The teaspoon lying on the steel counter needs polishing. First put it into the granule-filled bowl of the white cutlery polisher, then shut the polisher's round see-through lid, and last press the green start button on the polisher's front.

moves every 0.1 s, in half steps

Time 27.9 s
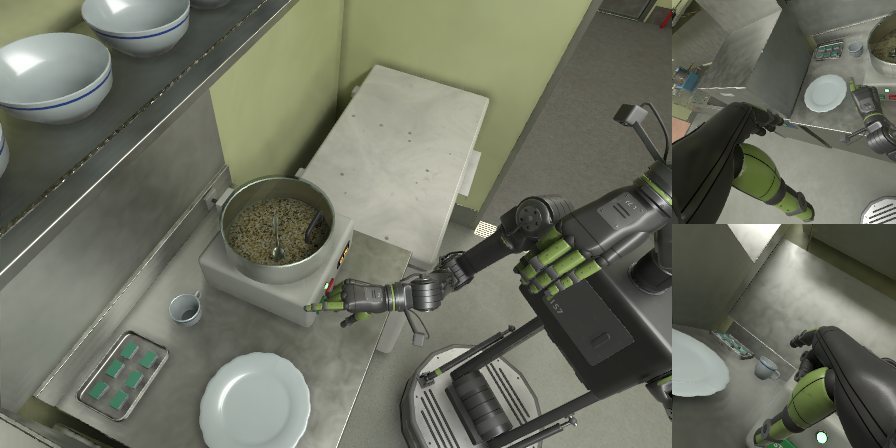C553 R510724349430571495429429495075t515487623i515610622m506543575r490540566l479539560e600755399 L588623328500600500593500537096t515512623i521394624m504394625r487393622l472396602e644608277

Ri500493503
hold
Ri500499501
hold
hold
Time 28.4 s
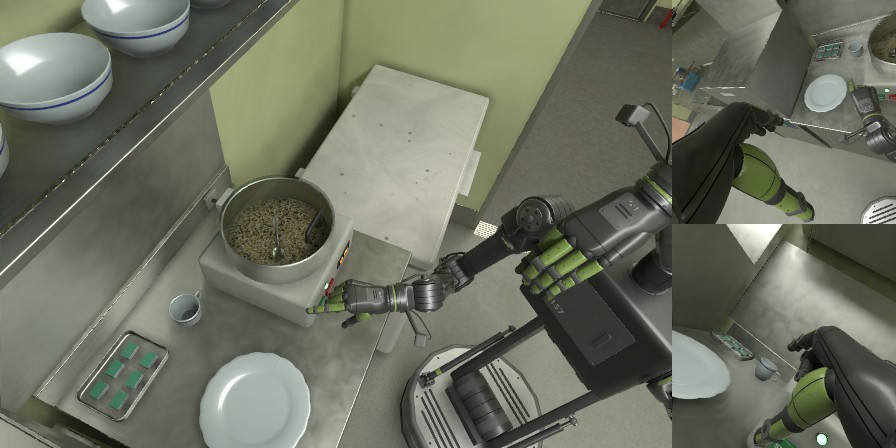C553 R510723348430571495429429495073t515487623i515606624m506543575r490540566l479539560e599754398 L588623328500600500593500537096t515512623i521394624m504394625r487393622l472396602e644608277

R501498502
hold
R500500500
hold
hold
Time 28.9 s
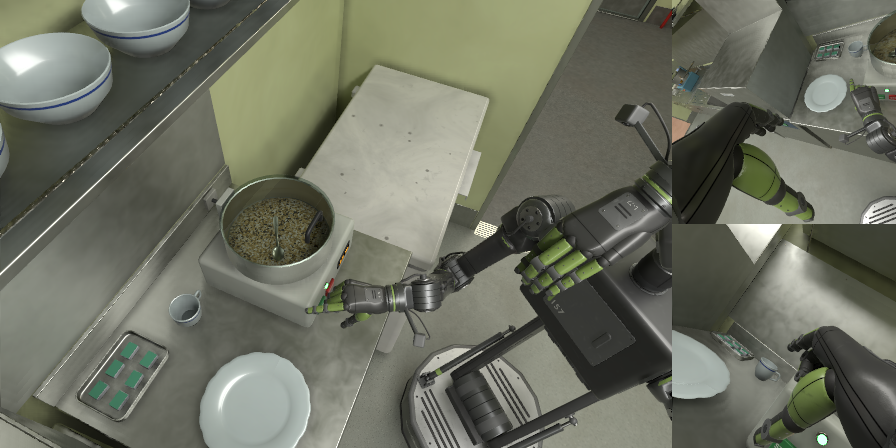C553 R509724349430571495429429495072t515487623i515606624m506543575r490540566l479539560e599754398 L588623328500600500593500537096t515512623i521394624m504394625r487393622l472396602e644608277

hold
hold
hold
hold
hold
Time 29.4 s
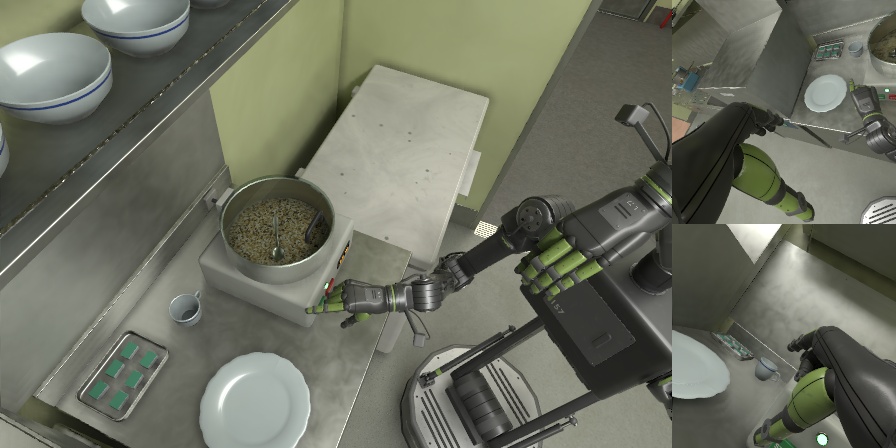C553 R509724349430571495429429495072t515487623i515606624m506543575r490540566l479539560e599754398 L588623328500600500593500537096t515512623i521394624m504394625r487393622l472396602e644608277

hold
hold
hold
hold
hold
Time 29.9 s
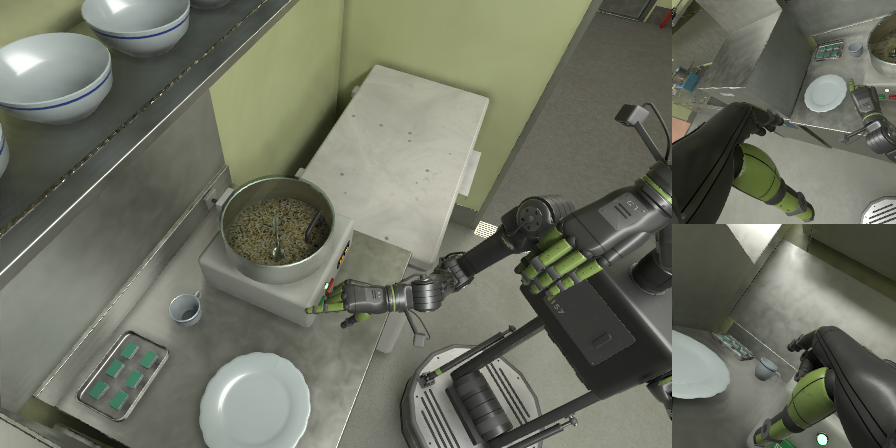C553 R509724349430571495429429495072t515487623i515606624m506543575r490540566l479539560e599754398 L588623328500600500593500537096t515512623i521394624m504394625r487393622l472396602e644608277

done
